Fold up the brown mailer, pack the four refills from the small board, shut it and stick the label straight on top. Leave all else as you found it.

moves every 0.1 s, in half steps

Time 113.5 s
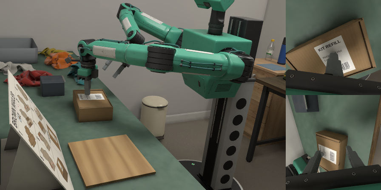C521 R463608602445579472566561543074e478544704 L444627565500600499529501596000e518563511

R508458604531492485500e544476577 L536518511
R506462596529494486500e541482572 L513528503
R505476561518496491500e526490540 L504522499
L504508499
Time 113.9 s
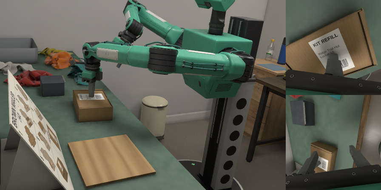C521 R464601618452586483568548555080e486540718 L447629566499600499529501596000e519564508

L513492503
L526474505
L543478511
L552496514
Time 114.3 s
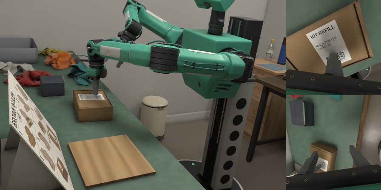C521 R464602618453587484569548555080e486540718 L453627568500600500529501596000e521562506

L536520511
L515530502
L504524499
hold
